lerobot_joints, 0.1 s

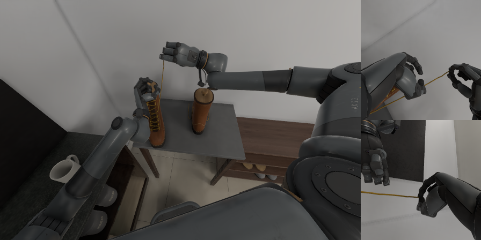R joints 75 79 -85 106 46 50 -15, 616 -85 438, 70 71 -4, -59 61 53, 0, tips 17 39 108, 24 50 109, 6 44 65, -13 42 58. L joints 21 28 -34 120 137 34 -25, 591 -36 337, 53 -82 20, -79 -57 -23, 3, tips 17 -32 108, 25 -60 109, 6 -44 75, -13 -40 66. Torso joints 633. Base. Camera 125 -21 629, 62 -17 -76, -27 -96 0
{"right_j1.pos": 74.6, "right_j2.pos": 79.1, "right_j3.pos": -85.4, "right_j4.pos": 105.7, "right_j5.pos": 46.0, "right_j6.pos": 50.0, "right_j7.pos": -15.2, "right_grip.pos": 0, "right_thumb_x.pos": 17.0, "right_thumb_y.pos": 39.3, "right_thumb_z.pos": 108.1, "right_index_x.pos": 24.2, "right_index_y.pos": 50.0, "right_index_z.pos": 109.3, "right_middle_x.pos": 5.6, "right_middle_y.pos": 44.1, "right_middle_z.pos": 64.9, "right_ring_x.pos": -13.5, "right_ring_y.pos": 42.3, "right_ring_z.pos": 58.3, "left_j1.pos": 20.9, "left_j2.pos": 28.1, "left_j3.pos": -34.0, "left_j4.pos": 120.5, "left_j5.pos": 137.3, "left_j6.pos": 33.7, "left_j7.pos": -25.1, "left_grip.pos": 3, "left_thumb_x.pos": 17.3, "left_thumb_y.pos": -32.3, "left_thumb_z.pos": 107.7, "left_index_x.pos": 25.2, "left_index_y.pos": -60.3, "left_index_z.pos": 108.7, "left_middle_x.pos": 5.6, "left_middle_y.pos": -43.8, "left_middle_z.pos": 74.7, "left_ring_x.pos": -13.1, "left_ring_y.pos": -40.5, "left_ring_z.pos": 66.3, "t1.pos": 632.9, "forward.pos": 0.0, "left.pos": 0.0, "turn_left.pos": 0.0}

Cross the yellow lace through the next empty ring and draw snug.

{"right_j1.pos": 74.6, "right_j2.pos": 79.1, "right_j3.pos": -85.4, "right_j4.pos": 105.7, "right_j5.pos": 46.0, "right_j6.pos": 50.0, "right_j7.pos": -15.2, "right_grip.pos": 0, "right_thumb_x.pos": 17.6, "right_thumb_y.pos": 44.1, "right_thumb_z.pos": 106.1, "right_index_x.pos": 23.2, "right_index_y.pos": 45.5, "right_index_z.pos": 106.4, "right_middle_x.pos": 5.6, "right_middle_y.pos": 44.2, "right_middle_z.pos": 65.7, "right_ring_x.pos": -13.3, "right_ring_y.pos": 42.3, "right_ring_z.pos": 58.2, "left_j1.pos": 20.8, "left_j2.pos": 28.1, "left_j3.pos": -33.9, "left_j4.pos": 120.3, "left_j5.pos": 136.9, "left_j6.pos": 33.1, "left_j7.pos": -24.7, "left_grip.pos": 4, "left_thumb_x.pos": 17.3, "left_thumb_y.pos": -32.7, "left_thumb_z.pos": 107.7, "left_index_x.pos": 25.5, "left_index_y.pos": -60.8, "left_index_z.pos": 109.1, "left_middle_x.pos": 5.6, "left_middle_y.pos": -43.6, "left_middle_z.pos": 74.5, "left_ring_x.pos": -13.3, "left_ring_y.pos": -40.6, "left_ring_z.pos": 65.5, "t1.pos": 632.9, "forward.pos": 0.0, "left.pos": 0.0, "turn_left.pos": 0.0}
